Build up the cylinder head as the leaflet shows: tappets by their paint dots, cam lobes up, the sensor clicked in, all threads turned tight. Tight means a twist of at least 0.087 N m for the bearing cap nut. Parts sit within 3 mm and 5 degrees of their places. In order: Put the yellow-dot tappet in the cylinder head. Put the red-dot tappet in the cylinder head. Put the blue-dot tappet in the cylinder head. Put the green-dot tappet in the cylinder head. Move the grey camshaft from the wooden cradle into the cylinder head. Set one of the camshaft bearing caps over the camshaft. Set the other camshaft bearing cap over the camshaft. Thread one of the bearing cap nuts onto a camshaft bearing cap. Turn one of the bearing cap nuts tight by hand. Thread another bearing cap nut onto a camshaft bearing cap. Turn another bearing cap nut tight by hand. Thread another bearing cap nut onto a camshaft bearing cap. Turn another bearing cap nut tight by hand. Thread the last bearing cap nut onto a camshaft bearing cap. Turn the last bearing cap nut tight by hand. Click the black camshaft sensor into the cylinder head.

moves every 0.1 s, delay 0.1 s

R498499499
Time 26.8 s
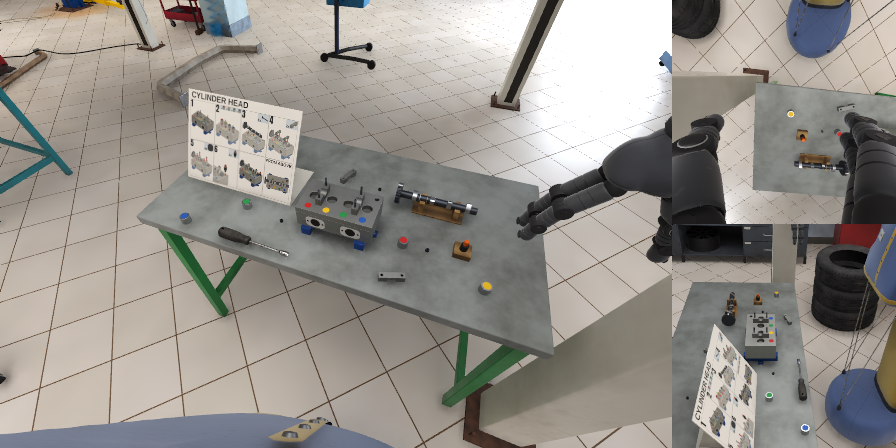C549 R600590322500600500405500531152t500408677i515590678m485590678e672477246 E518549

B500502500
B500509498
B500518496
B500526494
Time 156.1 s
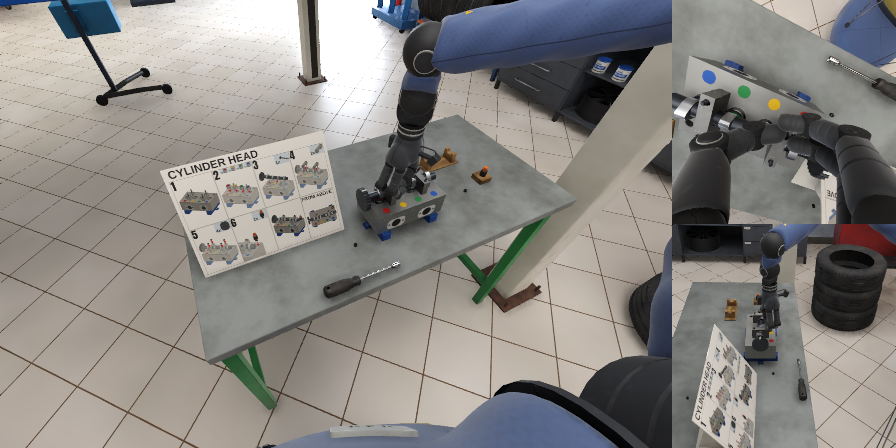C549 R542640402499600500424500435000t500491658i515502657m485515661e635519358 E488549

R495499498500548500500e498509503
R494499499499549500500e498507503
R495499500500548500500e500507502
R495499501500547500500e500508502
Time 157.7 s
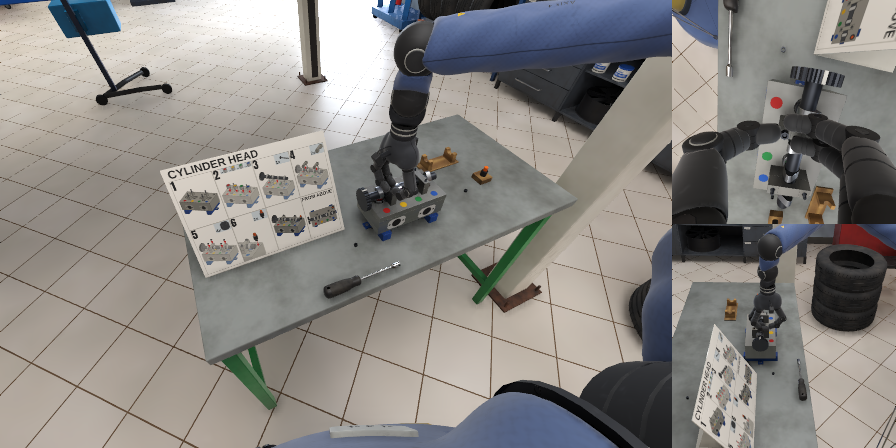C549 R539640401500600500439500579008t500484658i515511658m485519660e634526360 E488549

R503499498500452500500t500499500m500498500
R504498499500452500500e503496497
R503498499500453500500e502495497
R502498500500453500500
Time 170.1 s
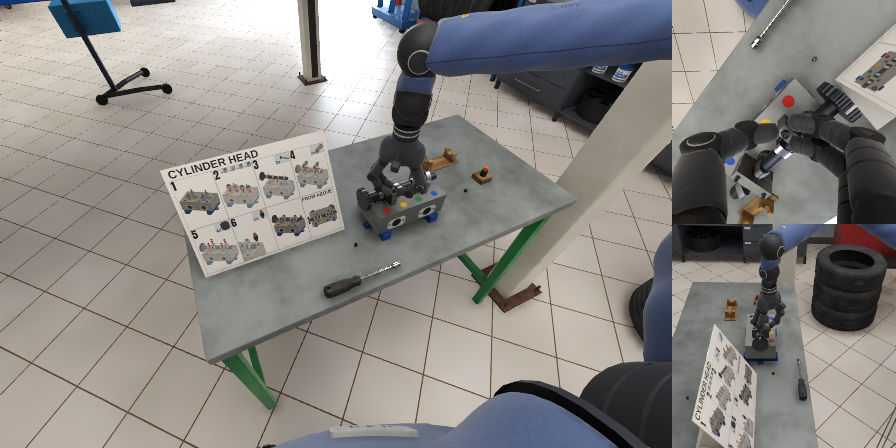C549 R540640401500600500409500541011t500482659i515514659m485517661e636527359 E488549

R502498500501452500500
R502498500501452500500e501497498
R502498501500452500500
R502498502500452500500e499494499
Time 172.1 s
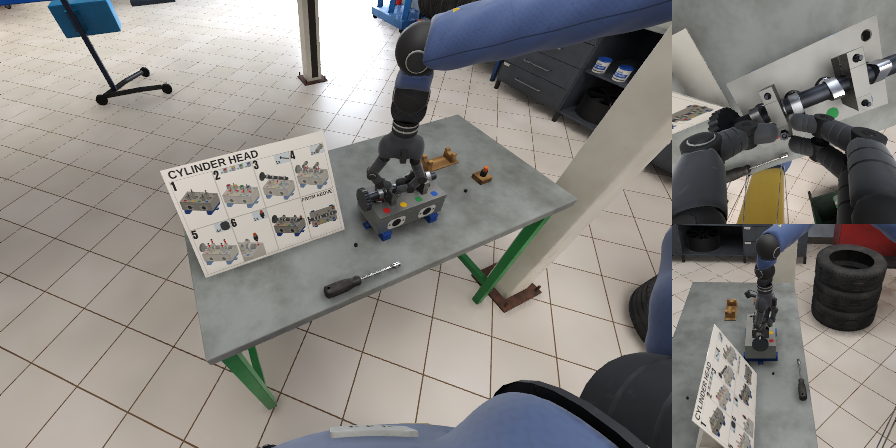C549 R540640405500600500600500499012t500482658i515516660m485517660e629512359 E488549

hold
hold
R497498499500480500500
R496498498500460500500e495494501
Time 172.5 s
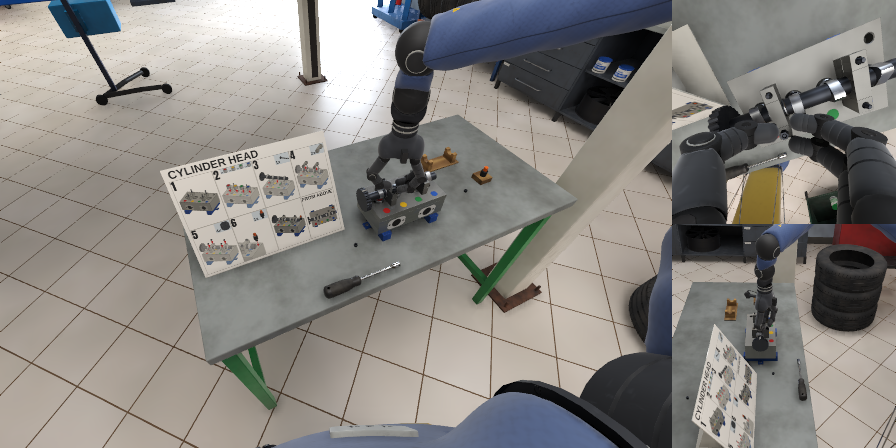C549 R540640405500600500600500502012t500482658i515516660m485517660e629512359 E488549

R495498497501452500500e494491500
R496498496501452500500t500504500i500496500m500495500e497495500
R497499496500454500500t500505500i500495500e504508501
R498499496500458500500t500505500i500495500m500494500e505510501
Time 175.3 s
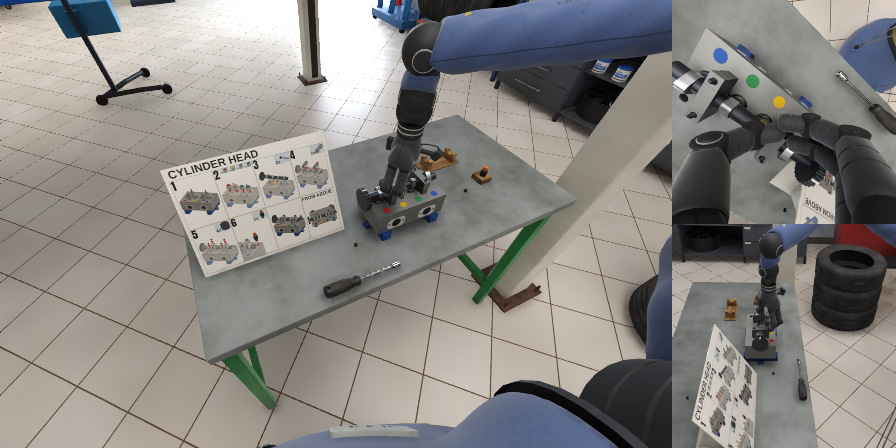C549 R543640402500600500444500417000t500490659i515502657m485514662e636524358 E488549

R497500498500535500500e498500501
R497500499500525500500
R497500499500518500500e498500501
R498500500500512500500e497493500
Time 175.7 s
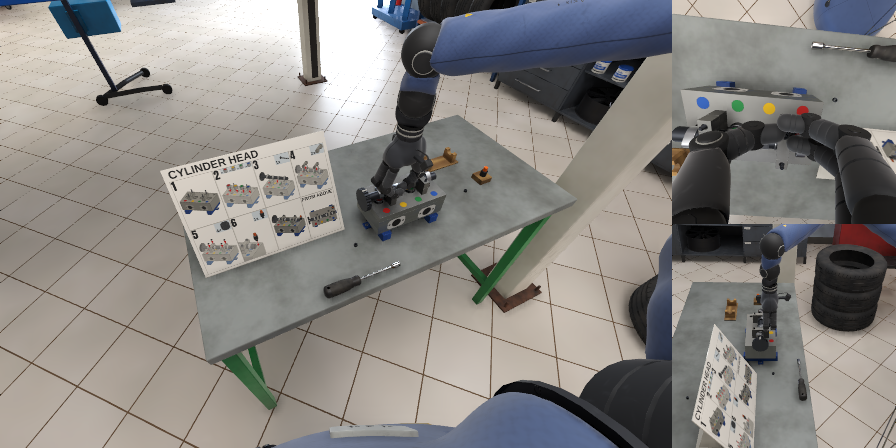C549 R542640401500600500409500458000t500490659i515501657m485514662e636524358 E488549

R498500500500506500500
hold
hold
R498499500500507499500
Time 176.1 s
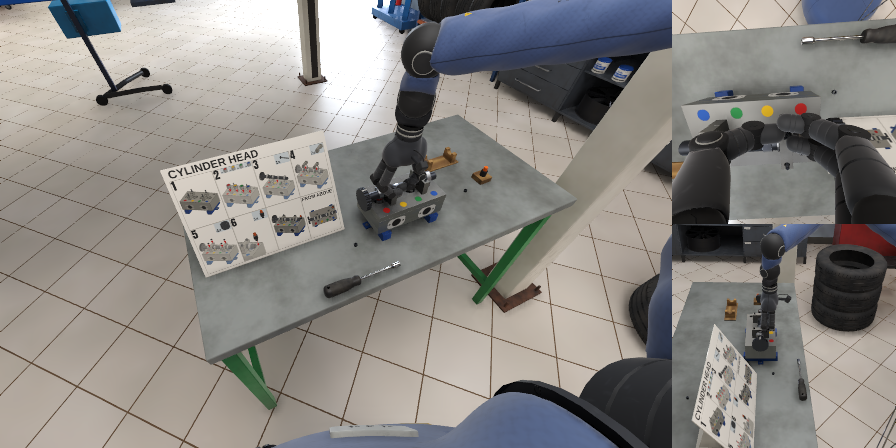C549 R542640401499600500405499469000t500490659i515501656m485514662e635522358 E488549

R498499500500514499500
R498500500500516500500
R498500500500517500500
R498500500500517500500
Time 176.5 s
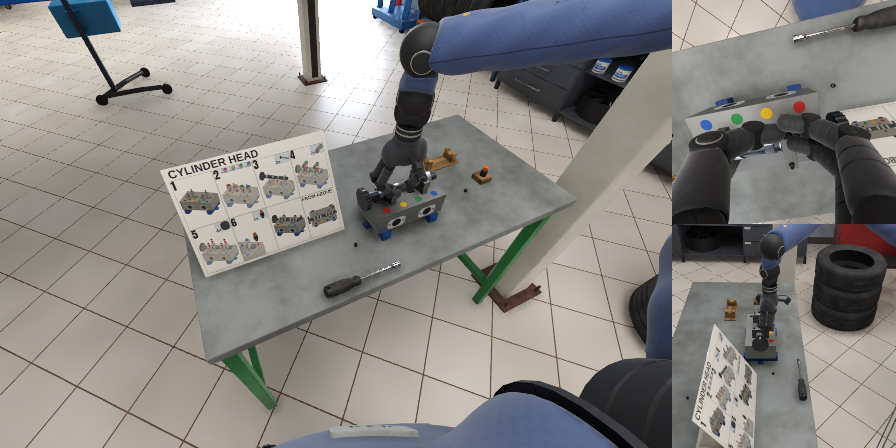C549 R541640401500600500401500485000t500490659i515501657m485514662e635523358 E488549

R497500500500516500500
R498499500500510500500
hold
hold
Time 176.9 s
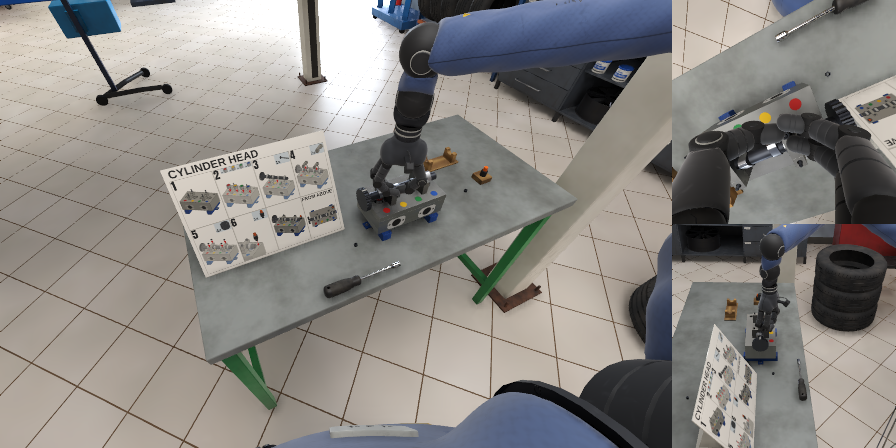C549 R541640401500600500400500506000t500490659i515501656m485514662e635524359 E488549

R498500500500507500500e498499501
R498500500500514500500
R498499500500516499500e497495501
R498499500500516499500e495489501
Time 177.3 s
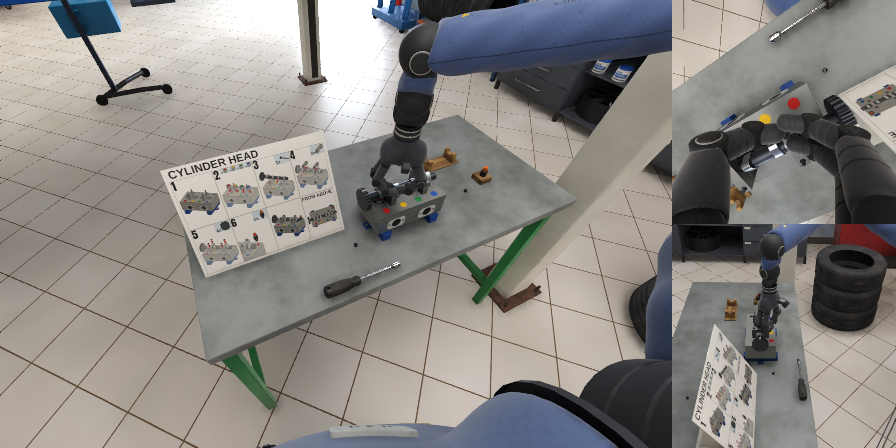C549 R540640401499600500402499517000t500490659i515501657m485514662e635524359 E488549

R498500500500517500500
R498500500500516500500e500499500
R499499500500510500500
hold
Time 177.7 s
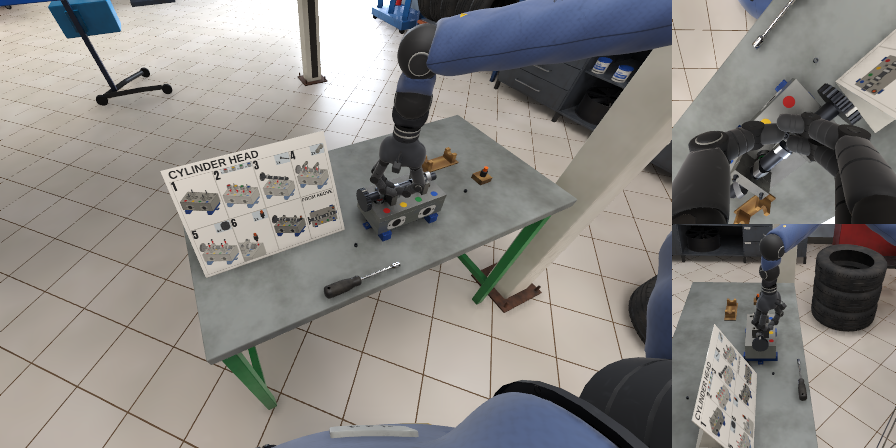C549 R540640401500600500409500541000t500490659i515501657m485514662e634521359 E488549

Rt500513492m500480488
hold
hold
R499500500500506500500
R498500500500513500500
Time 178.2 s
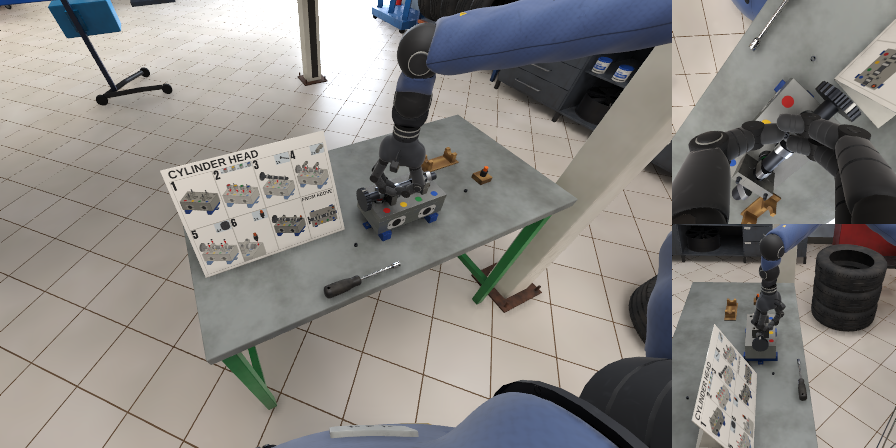C549 R540640401500600500410500544000t500490659i515501657m485514662e633520359 E488549

R498500500500516500500
R498500500500515500500
R499500500500510500500
R499500500
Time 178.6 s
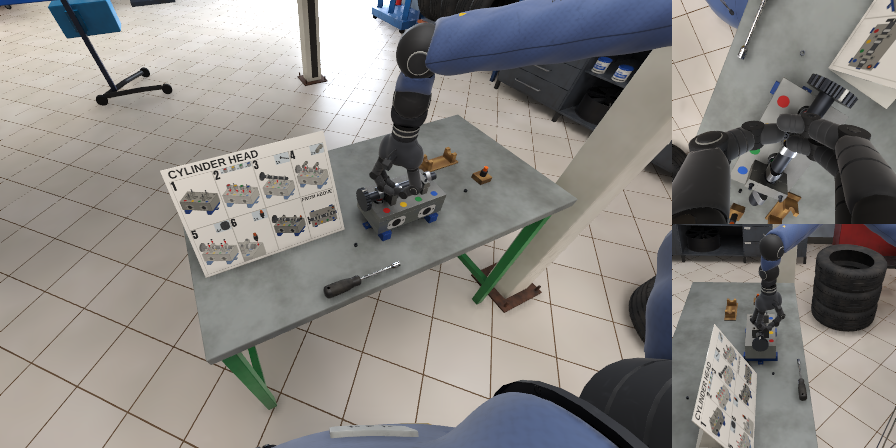C549 R539640401500600500422500563000t500490659i515501657m485514662e634522359 E488549

hold
hold
R499500500500506499500
R498500500500513499500e498502502
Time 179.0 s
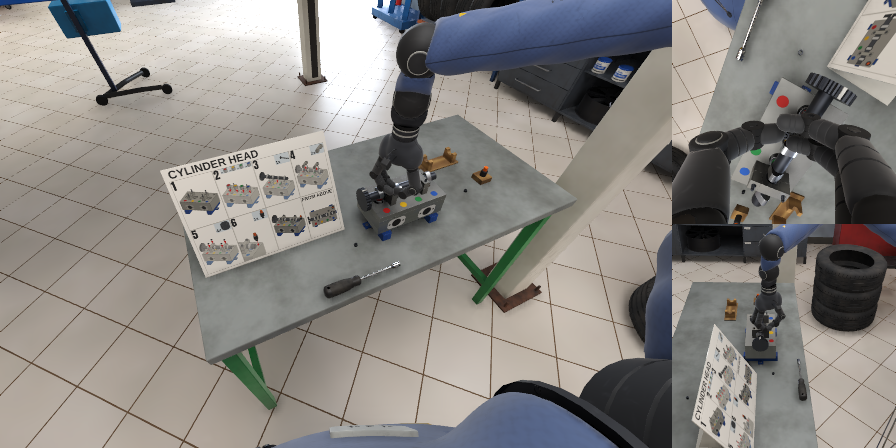C549 R539640401500600500424500565000t500490659i515501657m485514662e634522359 E488549

R498500500500516500500
R498500500500514500500
R499500500500509500500
hold
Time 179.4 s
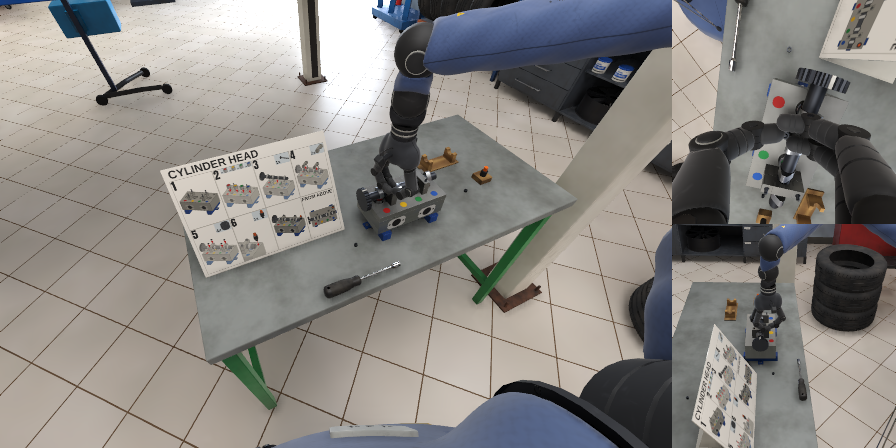C549 R539640401500600500438500579000t500489659i515501657m485514662e633522360 E488549

hold
R499500500500507500500
R498500500500513500500e499502501
R498500500500510500500
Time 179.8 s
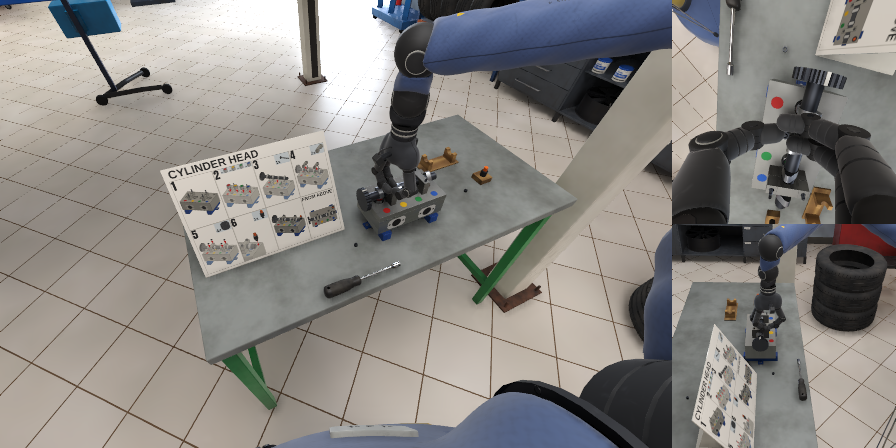C549 R539640401500600500447500585000t500489659i515501657m485514662e633523360 E488549

R499500500
hold
Ri500495497m500479487
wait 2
R499500500500504500500
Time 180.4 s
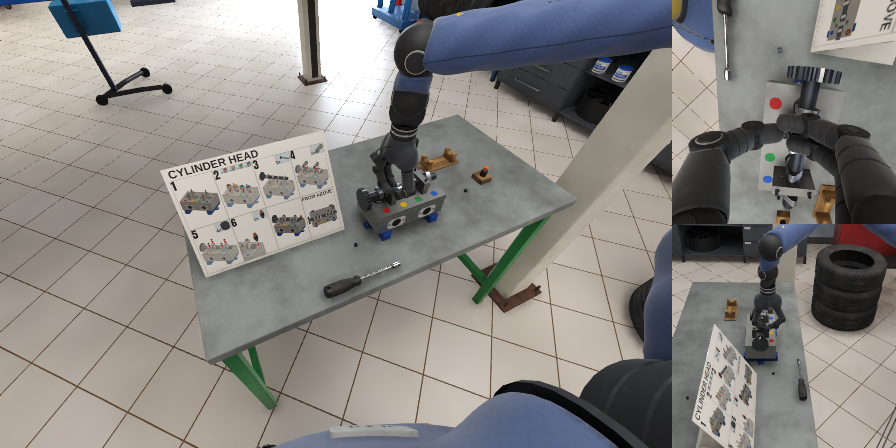C549 R539640401500600500452500588000t500489659i515501657m485514662e633523360 E488549

R499500500500507500500
R499500500500506500500
R499500500500503500500t500510494i500496497m500484490
Rt500504498i500499499m500494497
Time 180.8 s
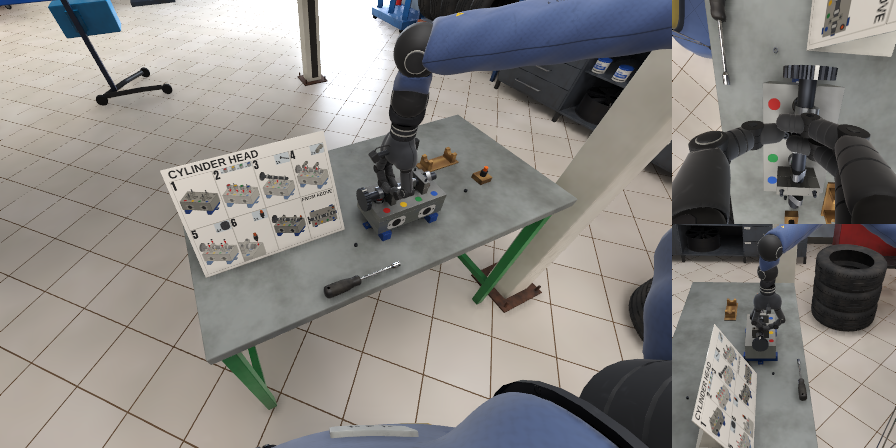C549 R539640402500600500459500591000t500489659i515501657m485514662e633523360 E488549

R499499499500499500500t500499500i500501500m500501500
R499499499500498500500t500498500i500502500m500502500
R499499499500497500500t500496500i500504500m500504500
Rt500493500i500512501m500507499
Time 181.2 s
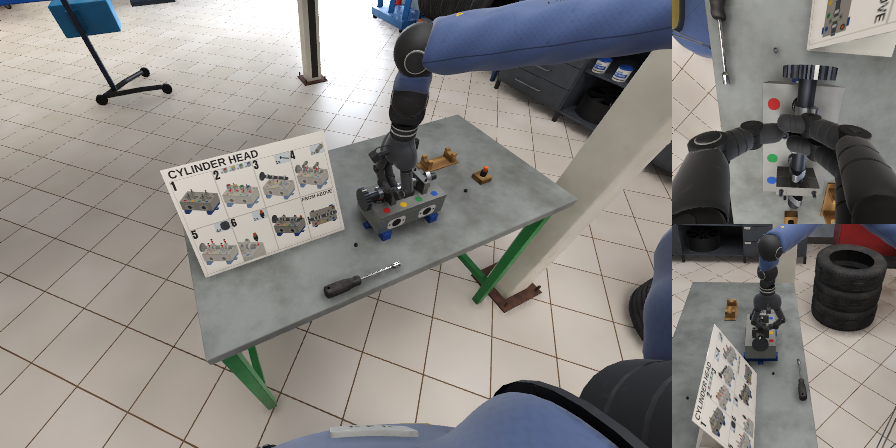C549 R539640402500600500458500591000t500488659i515502657m485514662e633523360 E488549

Ri500513503m500504499
Ri500511503m500501499
Rt500498499i500507502m500499499
R500497499t500497499i500505501m500500499
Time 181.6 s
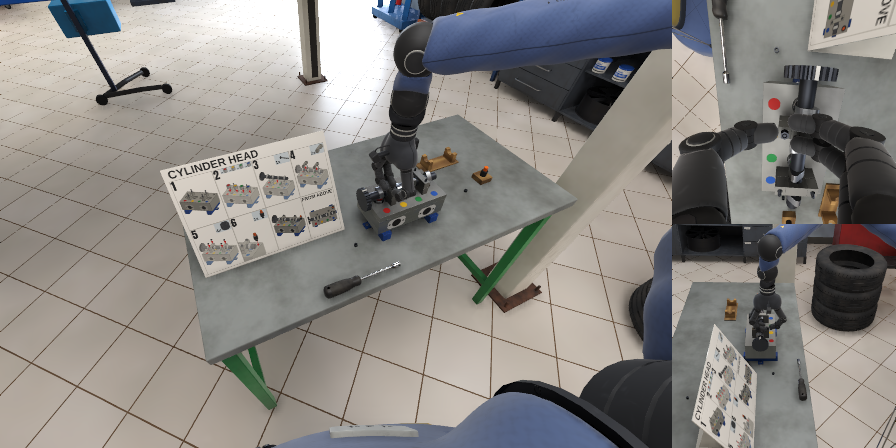C549 R539640401500600500456500590013t500482659i515515659m485519661e633523360 E488549

R502493501t500496499i500506500m500503499
R506489503500499500500t500496500
R517488509500493500500i500503500
R529490515501485500500m500501500e516496487
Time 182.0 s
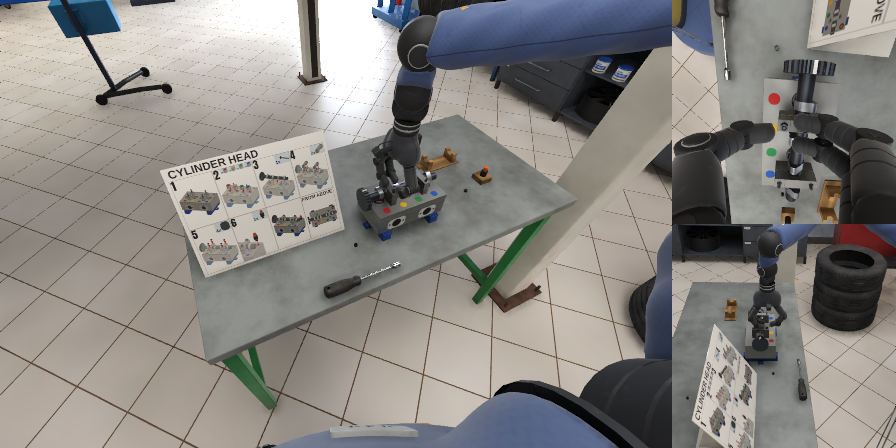C549 R541637403500600500454500589021t500478658i515521660m485521660e634522359 E488549

R537493520501477500500e518496485
R540495522500471499500e518498486
R540496522500468499500e515500488
R538496522500466499500e514500489
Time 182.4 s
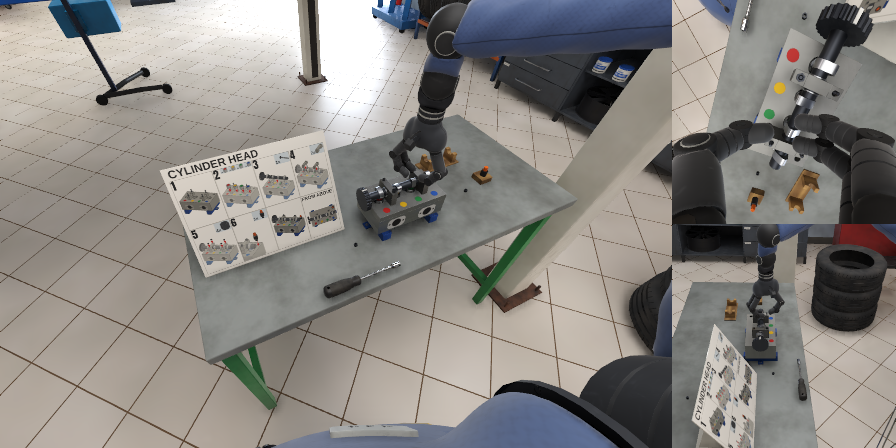C549 R555635411499600500430500571022t500477658i515521660m485522660e641520353 E488549

R537497520501465499500e512500490
R536498519501464499500e510499491
R535500519501463499500e507498493
R536504520501462499500e505502496
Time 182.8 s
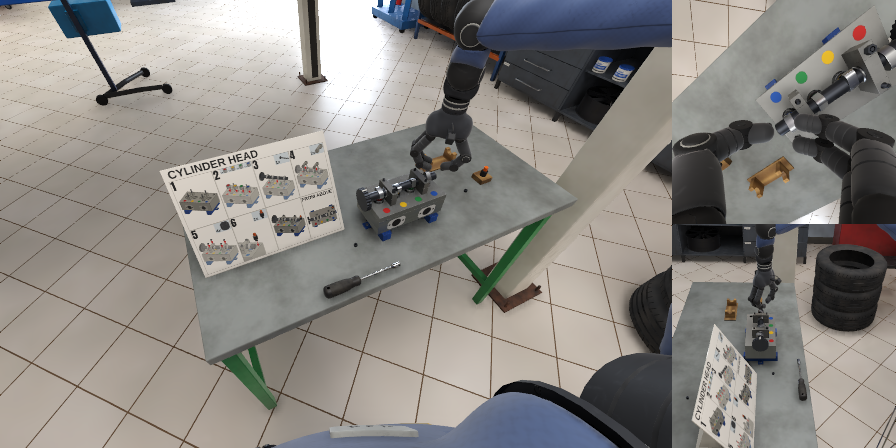C549 R573635422500600500402500520022t500477659i515521660m485522660e647520348 E488549

R534508519500463500500e503502498
R533511518500463500500
R531514517501463499500
R530519516502464499500
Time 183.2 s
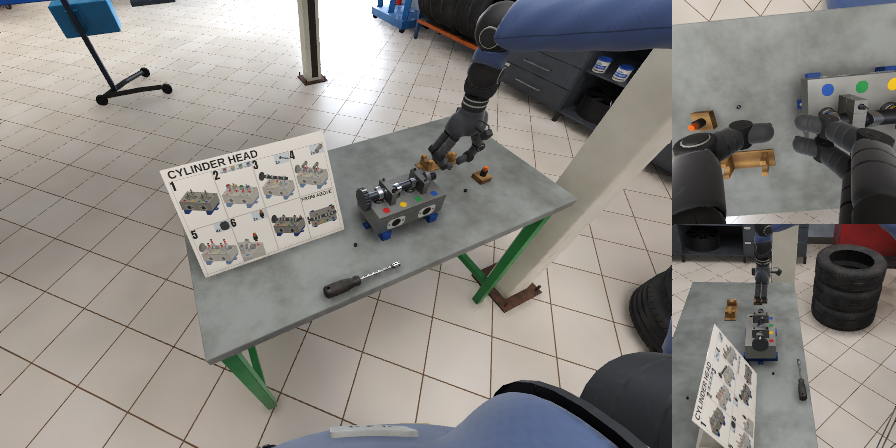C549 R586638429499600499404499471022t500477659i515521660m485522660e648520346 E488549

R528525515502464499500e502519504
R527530514501465499500e503529505
R525535513501466500500e501532507
R524537513501468500500e501532506
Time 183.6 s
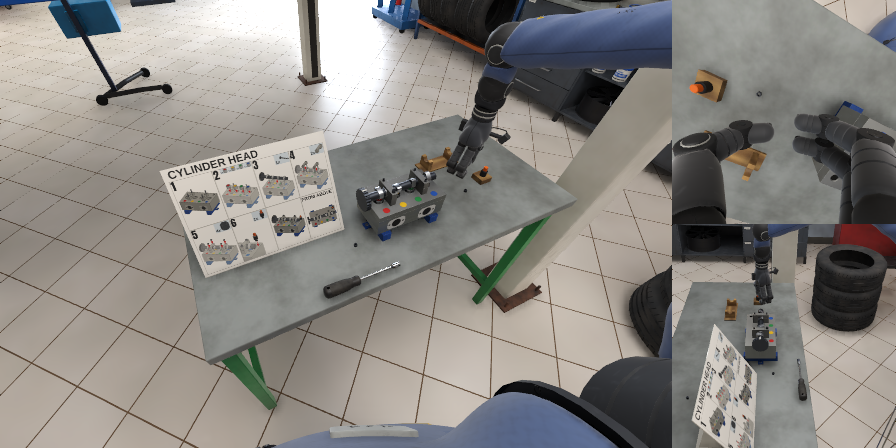C549 R599649437500600499432500426022t500477659i515521660m485522660e649526348 E488549

R522536511501473500500e499528506
R519534509501479500500e496522507
R512526506501488499500e496517506
R506517502e496511505
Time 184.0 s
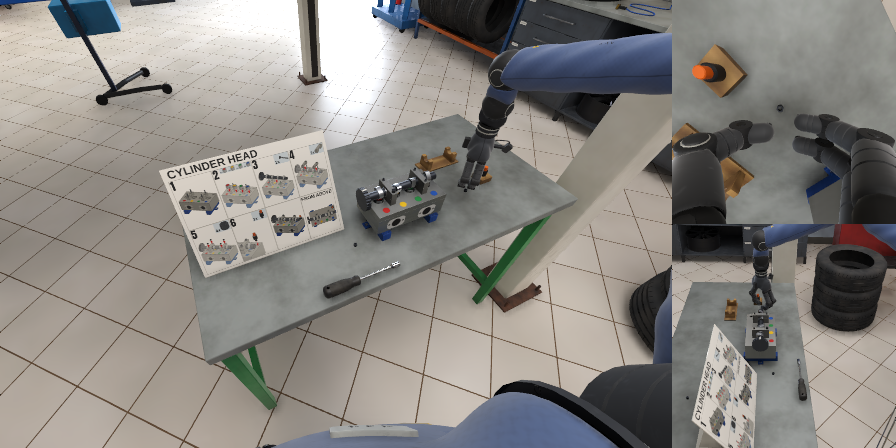C549 R609667442499600499470499405022t500477659i515521660m485522660e649537350 E488549

R501508500e498509503
Re499505501
hold
R499498499501500500500
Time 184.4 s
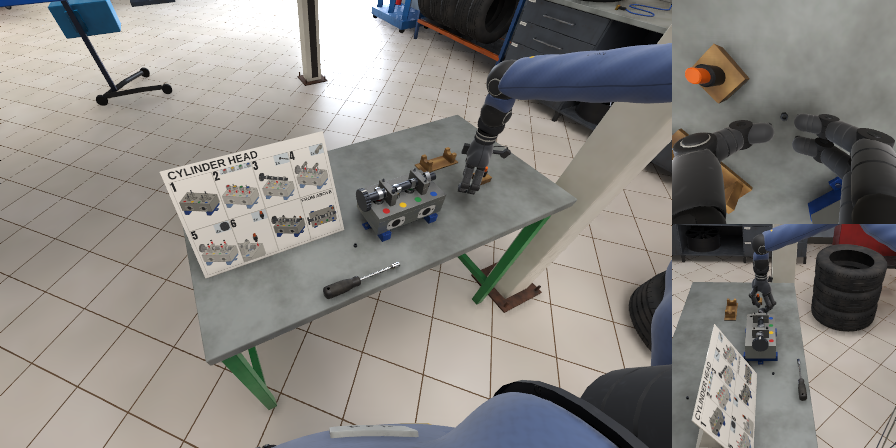C549 R610671443500600500471500404022t500477659i515521660m485522660e648540351 E488549

hold
hold
R499502498500490500500t500501500e500510501
R499506497500480500500t500503499i500498499m500498499
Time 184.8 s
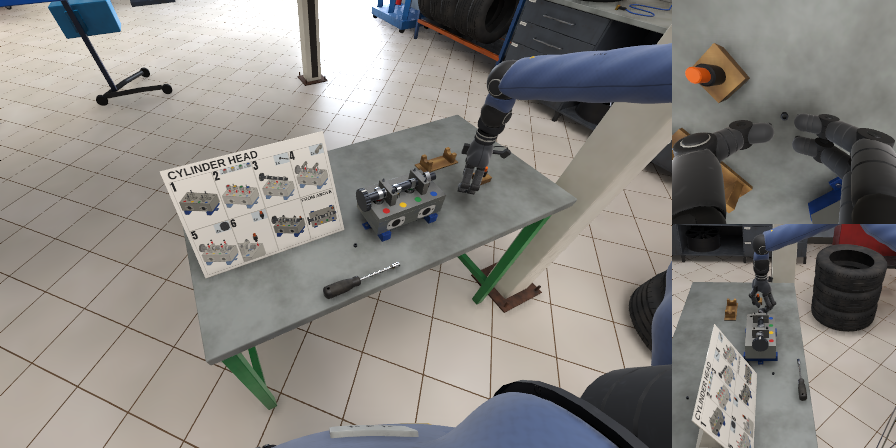C549 R610671443500600500472500404022t500477659i515521660m485522660e649540350 E488549

R500509497500476500500t500503500i500498500m500497500
R499508497500477500500t500503499i500498499m500497499
R499508497500483500500t500506497i500495498m500495498
R499507498500489500500t500501500i500499500m500499500
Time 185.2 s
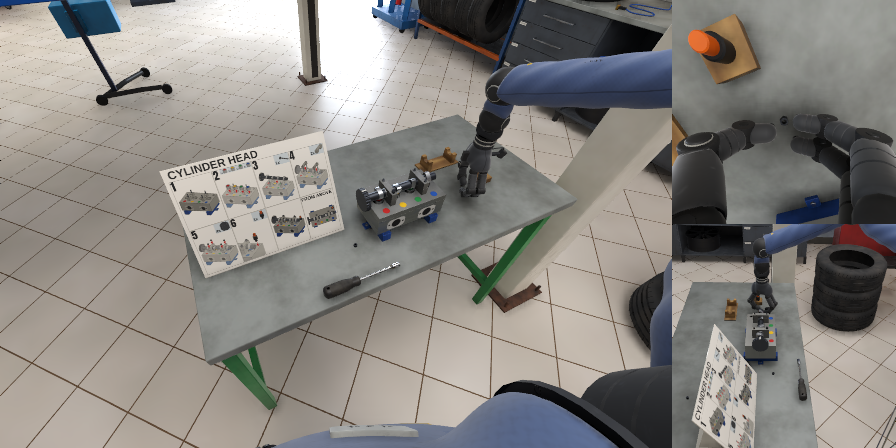C549 R610676442500600500506500400017t500480658i515519659m485519660e648542351 E488549

R499506498t500503499i500497499m500497499
R499503499t500497502i500502502m500502502
R499500499m500502501
hold
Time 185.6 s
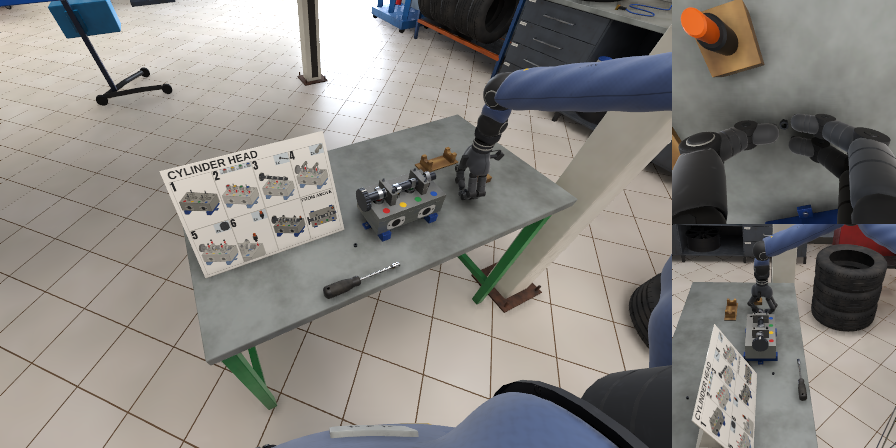C549 R610679442500600500512500401013t500482657i515518659m485517659e648543352 E488549

hold
hold
hold
R499499499
R499500499
R499498499
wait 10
R500497498501498500500t500502500i500499500m500499500
R500495498501497500500t500505500i500495500m500495500e500507500
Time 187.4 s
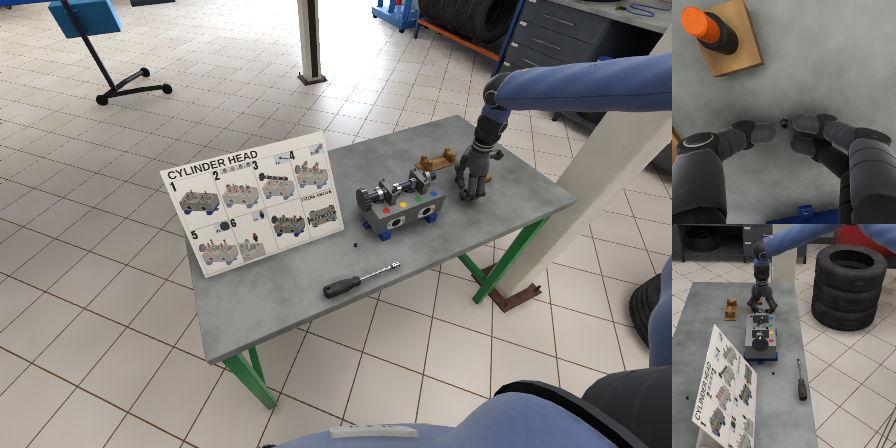C549 R610678442500600500512500401017t500480658i515519660m485519660e648543352 E488549

Rt500505500e499507501
Rt500504500i500495500m500495500
R499497499500500500500t500503500i500495500m500495500
R499498499t500503500i500495500m500495500
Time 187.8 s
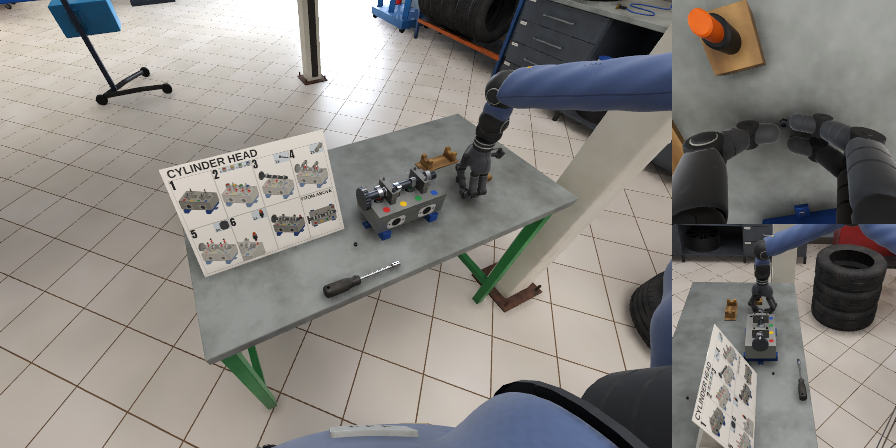C549 R610677442500600500515500401008t500485658i515514660m485515660e649543351 E488549

Rt500503500i500495500m500495500
Rt500501500i500498500m500495500
Rt500500499i500498499m500500499
Rt500502498i500497498m500500499
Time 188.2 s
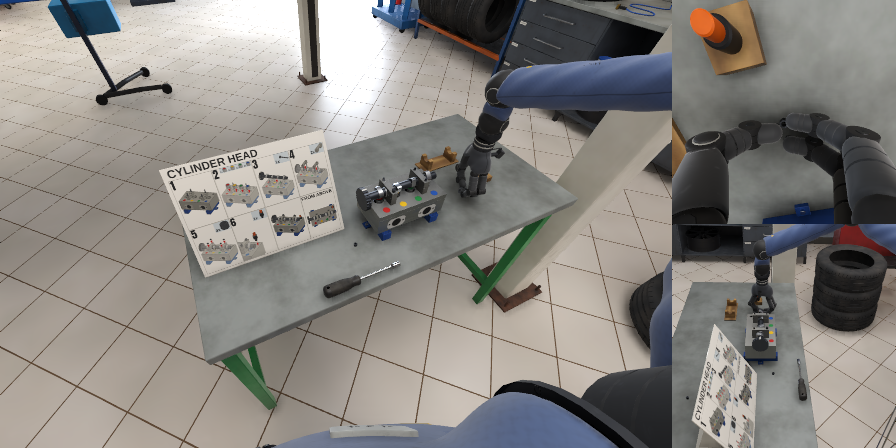C549 R610677442500600500515500401001t500486659i515511661m485509660e649543351 E488549

R499497499t500504497i500496497m500499498
R498491498
R495483497500499500500t500505497i500495497m500498499
R487472494500493500500
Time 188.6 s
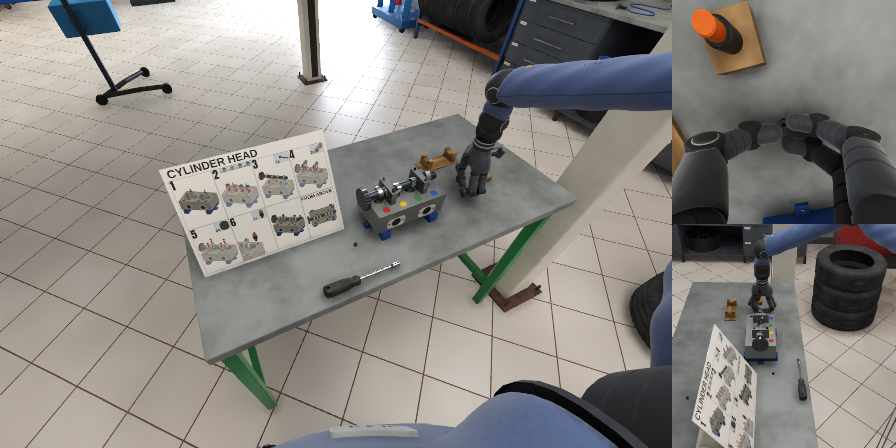C549 R610676442500600500515500401001t500486658i515512661m485508658e649543350 E488549

R478465491500485500500t500504498
R472462489500477500500i500494497
R469462488499472500500
R468463487499468500500
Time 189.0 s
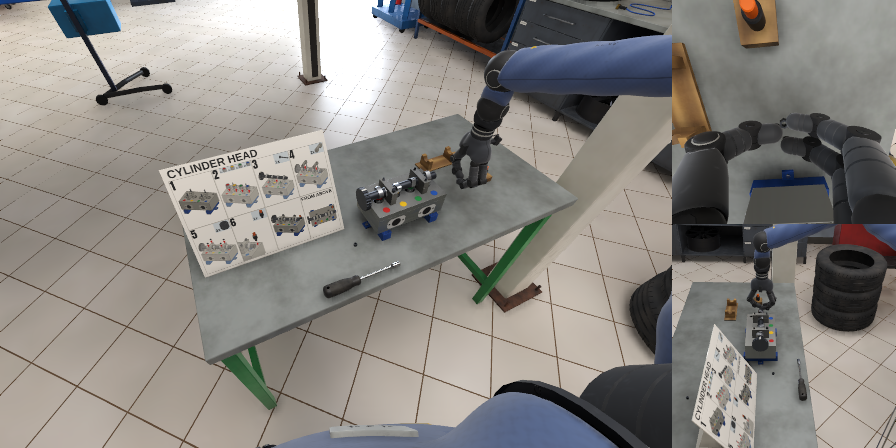C549 R602663439500600501534501406000t500487658i515512661m485507658e650536349 E488549

R468465488499466500500e491477504
R470467488499464500500
R470467488500464500500
R469471487499464500500
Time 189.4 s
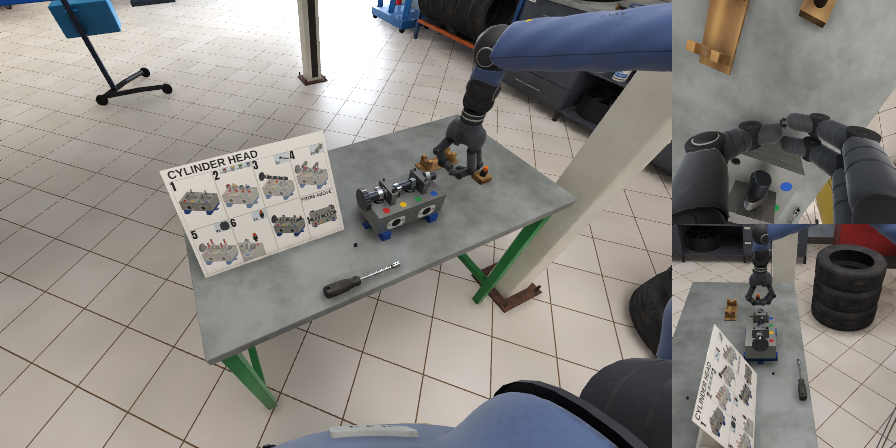C549 R589648434500600501576501435000t500487658i515512661m485507658e648527349 E488549

R467472487499463500500
R466476486499463500500e486482507
R465479486500464500500e485482507
R462482485500464500500
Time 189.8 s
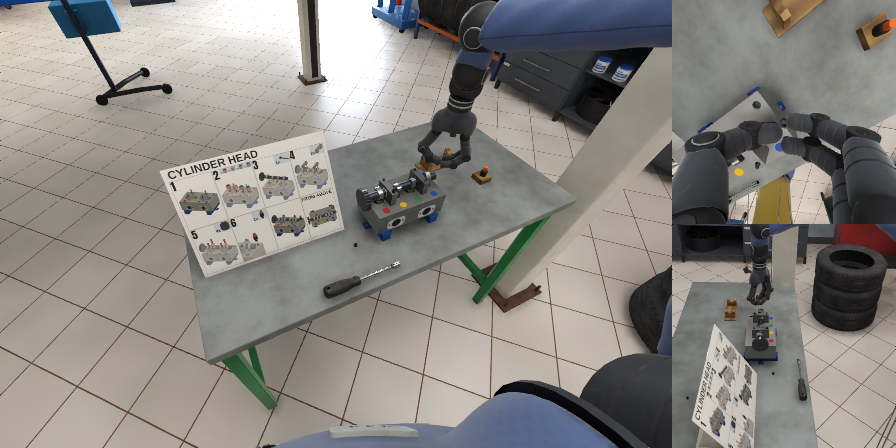C549 R577638429500600501597500477000t500487658i515512661m485507658e644519350 E488549

R460486483499464500500
R458491483499465500500
R456496483500467500500
R455501482500469501500e476492514
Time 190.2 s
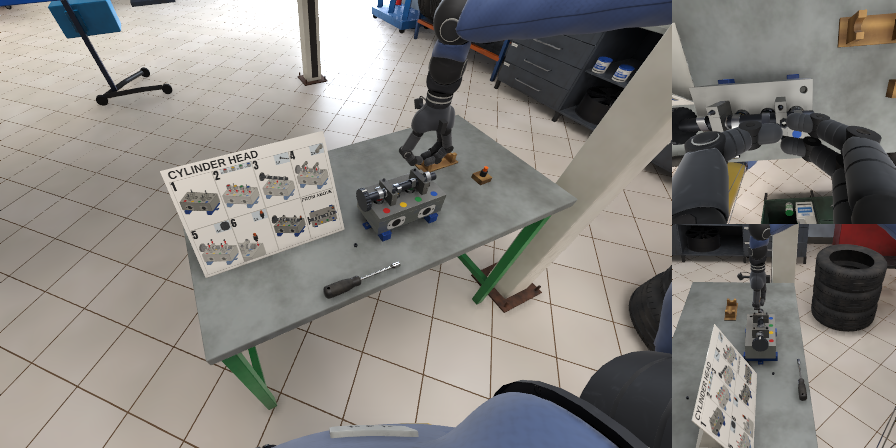C549 R559632422500600501593499537000t500487658i515512661m485507658e636512354 E488549

R456503482499472501500
R463503485500479500500
R472504488500487500500
R482507492500494501500
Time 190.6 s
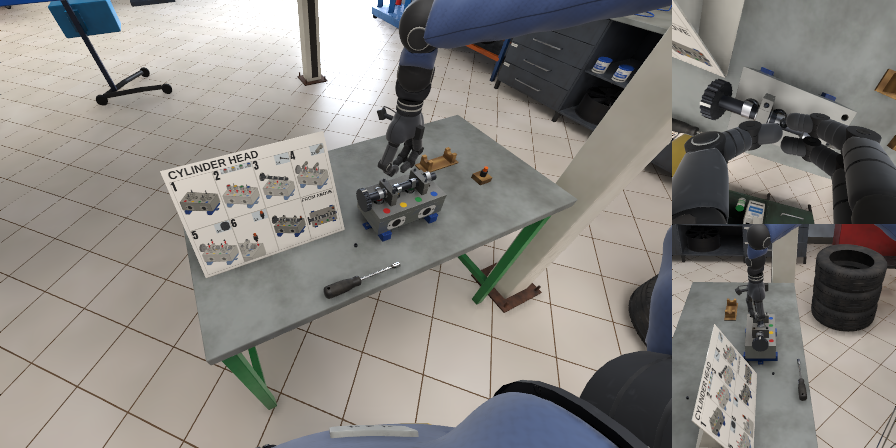C549 R542634415501600501571499571000t500487658i515512661m485507658e626509360 E488549

R490508495
R496504497
R498500498
hold
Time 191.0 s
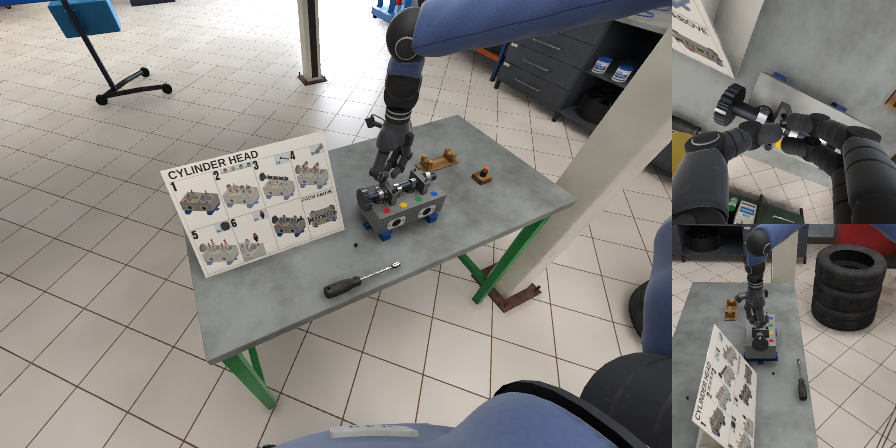C549 R536637413500600501567499574000t500487658i515512661m485507658e623510362 E488549

hold
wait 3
R499500499
R499502499
R498503500
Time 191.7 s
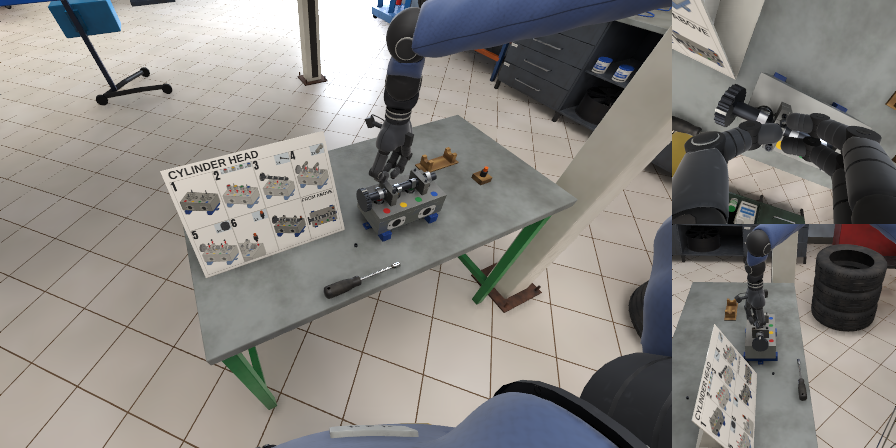C549 R536637413500600501567500574000t500487658i515512661m485507658e623510362 E488549

R499503500
R499502499
R499502498
R499502499
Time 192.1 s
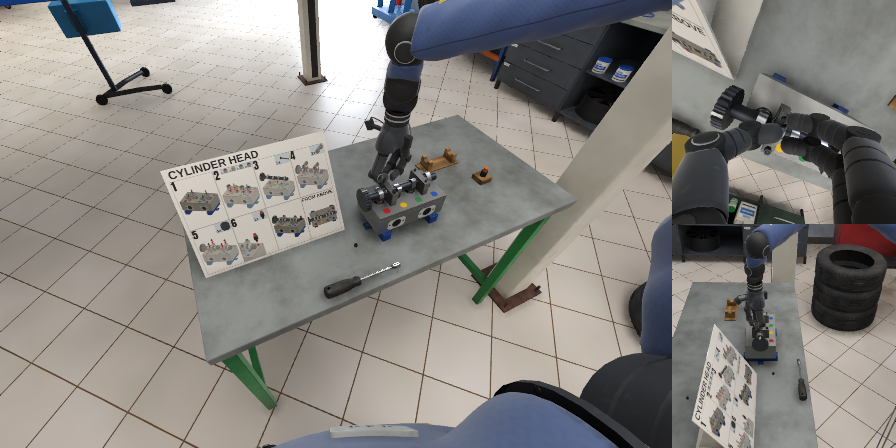C549 R536639414500600500567500574000t500487658i515512661m485507658e623511362 E488549

R499502499
R499501499
hold
hold
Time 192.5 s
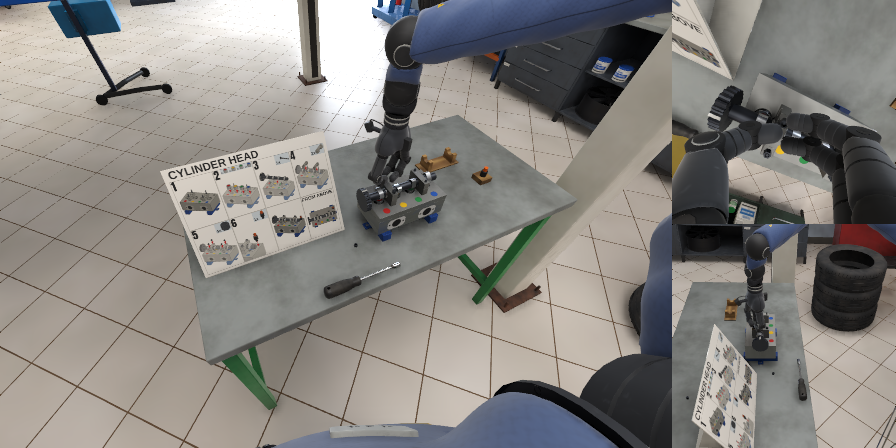C549 R536640414500600501567500574000t500487658i515512661m485507658e623512363 E488549

R498499498500520500500t500505498i500492496m500499500
R497499497500540500500t500507497i500490495m500497499e501509502
R496499497500547500500
R496499498500547500500t500508496i500490494m500497499
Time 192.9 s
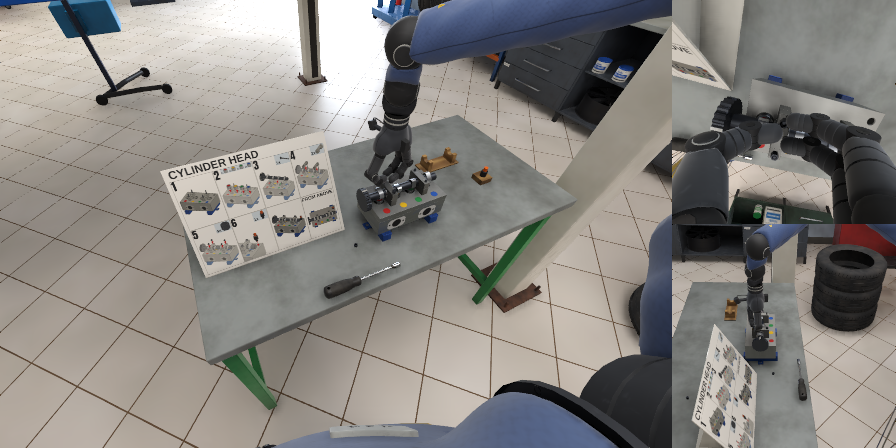C549 R536640413500600501585500552000t500487658i515512661m485506658e623513363 E488549

R496499499499548500500i500489494e501511503
R496499499500548500500e500510503
R496499500500547500500e500511503
R496499500500548500500e501512503
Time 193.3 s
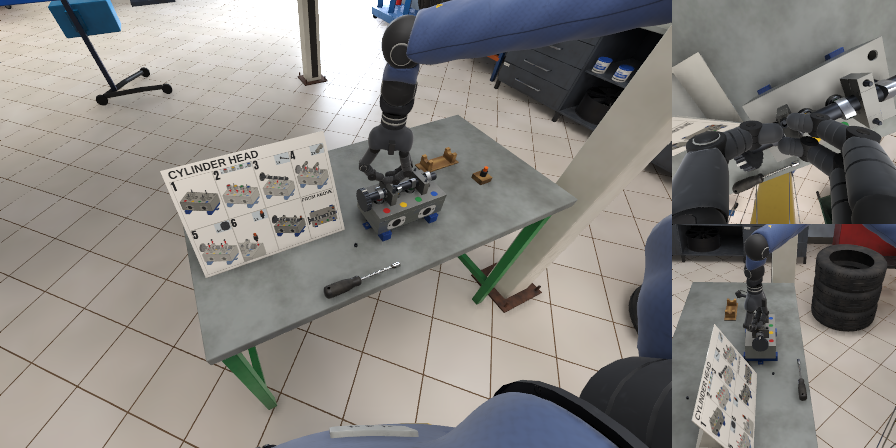C549 R534640413500600500599500484000t500487659i515512661m485504657e624517364 E488549

R497499501500549500500e500512503
R497500501500548500500
R497500502500549500500
R498499502500549500500e499510503
